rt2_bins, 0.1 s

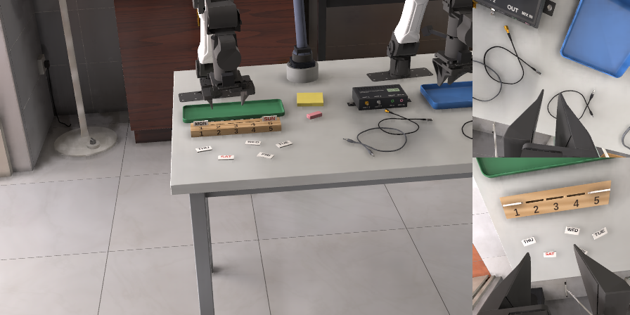R 398 -296 898, -1 3 -100, 2 100 3, 75. L 395 291 892, -1 0 -100, -7 100 0, 26. Camera 2025 -494 1624, -87 12 -48, 16 99 -5

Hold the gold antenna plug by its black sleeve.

0 128 128 128 128 128 128 0 122 117 126 127 132 138 167
